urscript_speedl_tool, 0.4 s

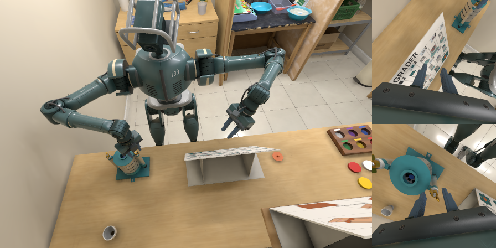R -293 777 370, 0 100 0, 67 0 74, 40. L 143 662 400, -44 87 -21, -46 -1 89, 34. Base. Camera 983, -5 83 56, 100 6 0

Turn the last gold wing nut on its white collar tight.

speedl(in_tool([0.000, 0.000, 0.000, 0.00, 0.00, 0.00]), a=5) # right
rq_move(255) # right
speedl(in_tool([0.000, 0.000, 0.000, 0.00, 0.00, 0.00]), a=5) # left
rq_move(176) # left
set_base([0.000, 0.000, 0.000])
